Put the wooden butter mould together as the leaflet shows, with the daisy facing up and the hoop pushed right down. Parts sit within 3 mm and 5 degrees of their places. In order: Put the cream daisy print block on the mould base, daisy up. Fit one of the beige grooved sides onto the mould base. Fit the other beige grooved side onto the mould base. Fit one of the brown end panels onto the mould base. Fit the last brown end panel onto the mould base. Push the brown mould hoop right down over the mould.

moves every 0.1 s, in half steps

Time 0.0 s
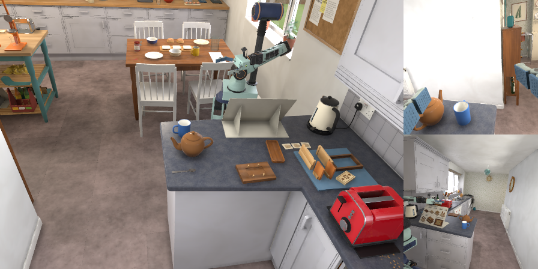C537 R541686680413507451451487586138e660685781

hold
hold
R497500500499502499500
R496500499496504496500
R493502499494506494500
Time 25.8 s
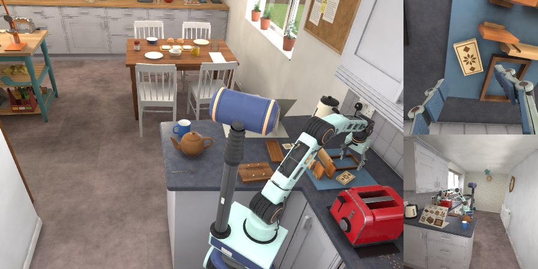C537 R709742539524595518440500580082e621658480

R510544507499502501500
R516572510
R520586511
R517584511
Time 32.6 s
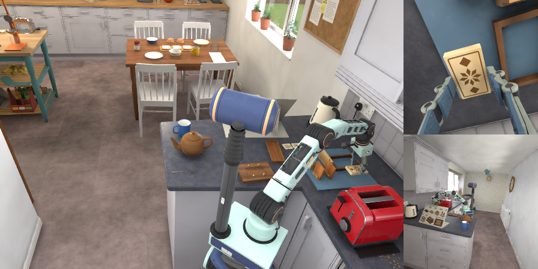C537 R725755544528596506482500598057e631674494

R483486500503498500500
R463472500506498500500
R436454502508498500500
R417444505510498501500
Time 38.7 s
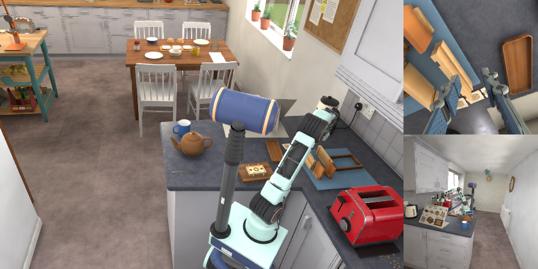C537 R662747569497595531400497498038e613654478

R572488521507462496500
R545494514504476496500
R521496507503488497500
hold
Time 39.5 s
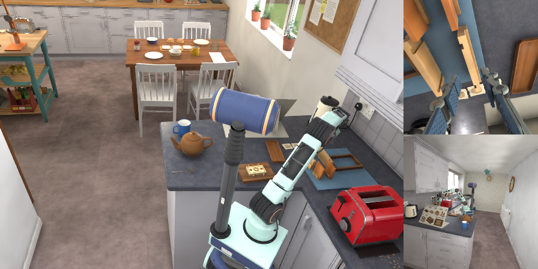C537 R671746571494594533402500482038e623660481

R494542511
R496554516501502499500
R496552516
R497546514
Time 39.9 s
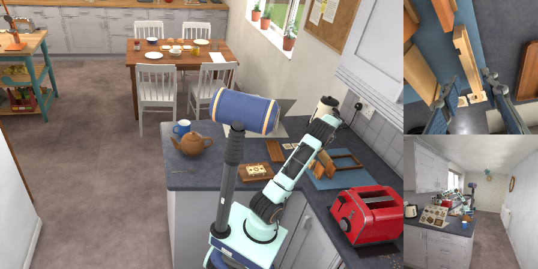C537 R670757575494594534401500483038e625662484

R497538514
R499520507
R499506501
hold
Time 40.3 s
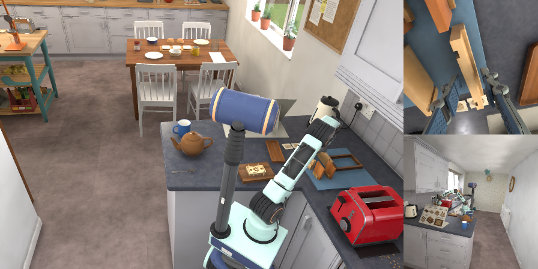C537 R670761576495594534401500483038e626664486

R500498500500500500462
hold
hold
hold
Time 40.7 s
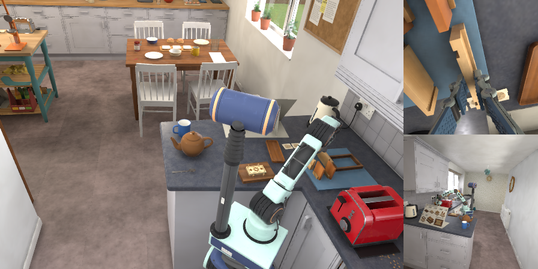C537 R670761576495594534401500483014e626664486

hold
hold
R500498500
R500484500
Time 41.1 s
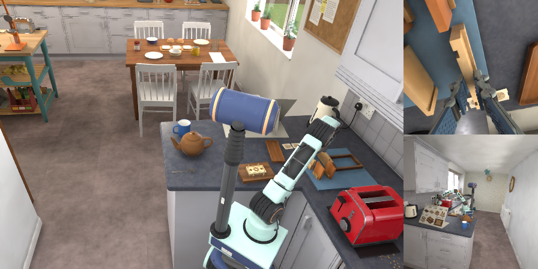C537 R670761576494594534401500483013e626664486

R500464500
R500446500
R500440500
R500448500
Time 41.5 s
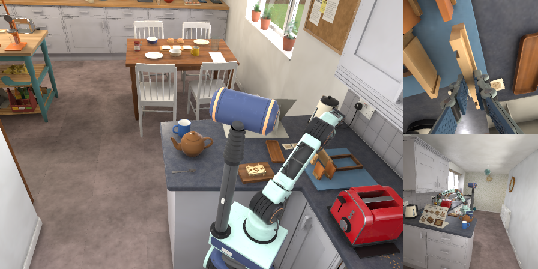C537 R670751576495594534401501483013e623662484

R500464500
R501482501
hold
R500500500
hold
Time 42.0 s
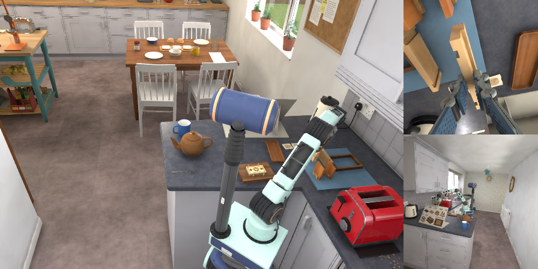C537 R670746576495594534401500483013e623661484

hold
hold
R480500494499510501500
R457500489497522503500
R429496484496536501500
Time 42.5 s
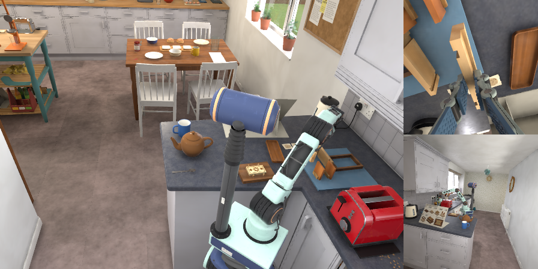C537 R665746575496594534400499491013e619658482

R409496478494546503500
R394498474493554504500
R388498471494560506500
R385498471494562503500
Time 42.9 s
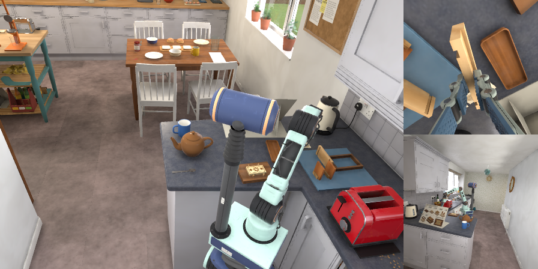C537 R643746570506595530405497531013e601649476

R385498471496562501500
R387500473496562501500
R388500474496560501500
R388498474496560499500
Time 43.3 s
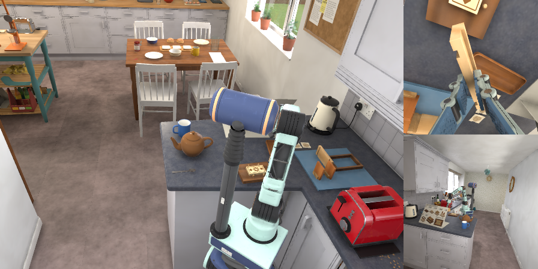C537 R622746564517596524424497565013e587645469

R387498473497562497500
R394498474500558494500
R408502477500552494500
R428514482499542496500
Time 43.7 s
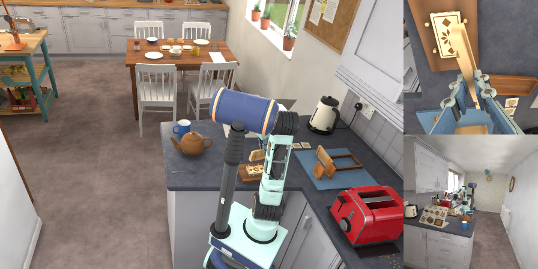C537 R595746557529595512464500593013e581644469

R449526489500530497500
R473534493501516499500
R490534496
R499520499
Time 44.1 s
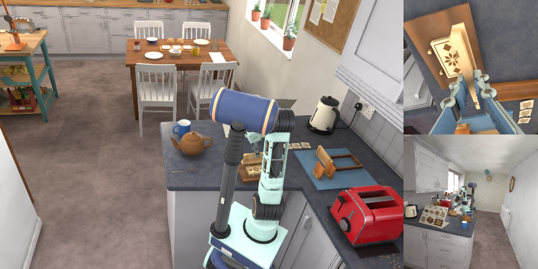C537 R588752556532594508477500597013e579646474

hold
hold
hold
R499510501
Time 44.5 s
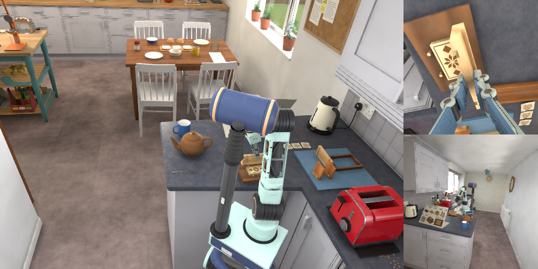C537 R588753556532594508477500597013e579646474

R500520503500502500500
R500522503
R500520500500500500500
R499520499
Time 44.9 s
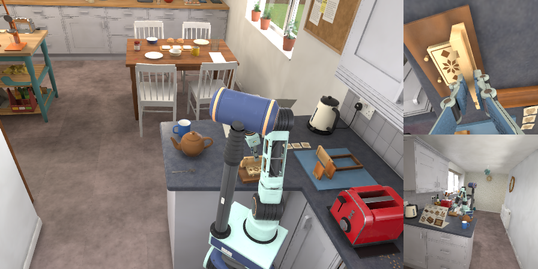C537 R588758556532594507478500597013e579647477

R500518500
R500510500
hold
hold
R500504500
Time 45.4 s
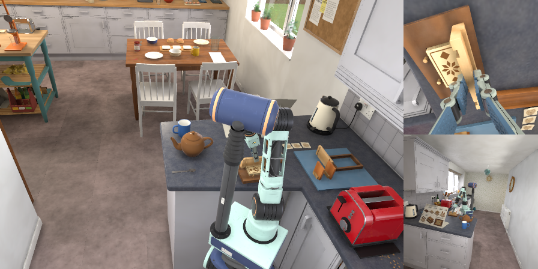C537 R588759556532594508477500597013e579647478

R500504500500500500517
R500502500
hold
hold
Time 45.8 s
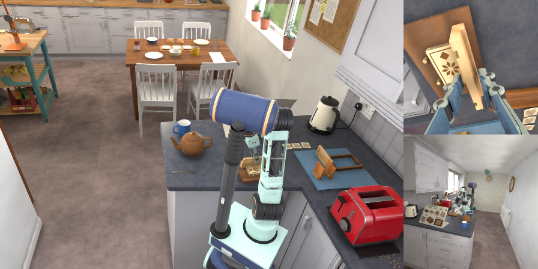C537 R588760556532594508477500597030e579647478

R499496499
R493480499
R487460499
R493452499500496503500
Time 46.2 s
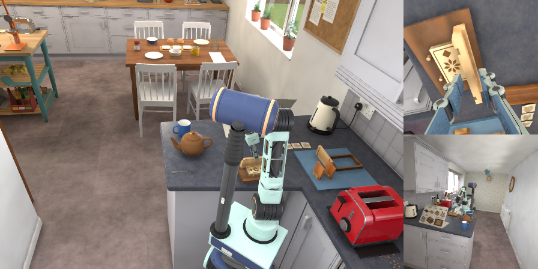C537 R586754556532594508477499597030e578646475

R506456500501490504503
R538472504504480510500
R569488509507470516505
R595496515511462517500
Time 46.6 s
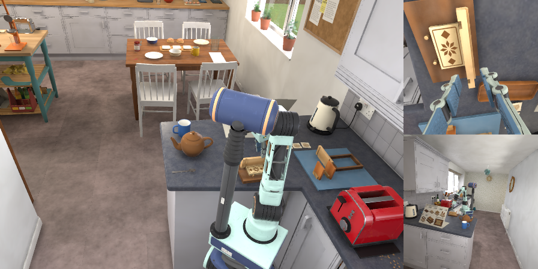C537 R597749557522596517460493592037e581644467

R608498516514456514500
R618496518511452506500
R626496518506450497500
R629496517498450487500
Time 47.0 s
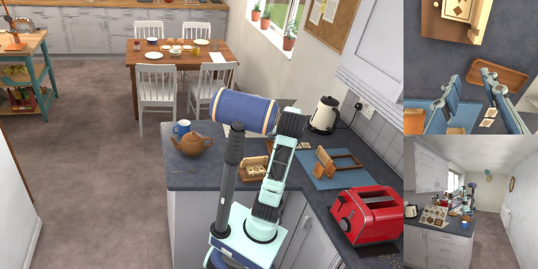C537 R623748561511595528431487571037e587644466

R629496517494452480500
R627496519493454479500
R627496516494454480500
R629496517494452483500
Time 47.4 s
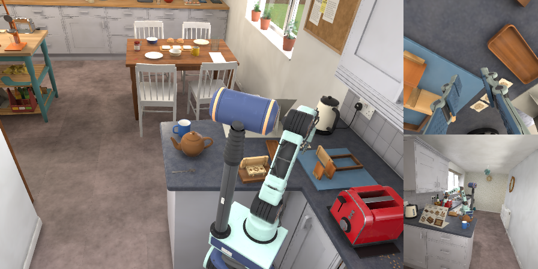C537 R651747565514595528410501543037e597648475

R629496517493452487500
R627498519494450494500
R625498519496450499500
R619498516497452503500
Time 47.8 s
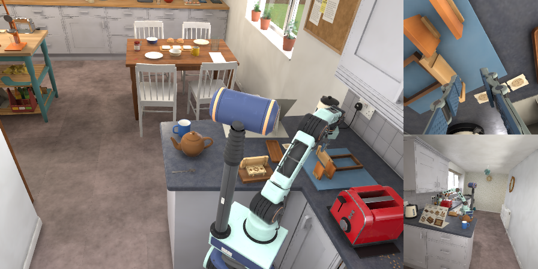C537 R679746569507596527400505507037e616657484

R608498516500456506500
R584498512501466507500
R557498508503478506500
R527498507503488503500
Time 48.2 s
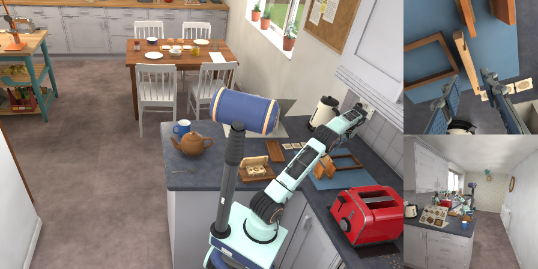C537 R695745571495596528401500485037e635674490

hold
R500500500
hold
R500500500
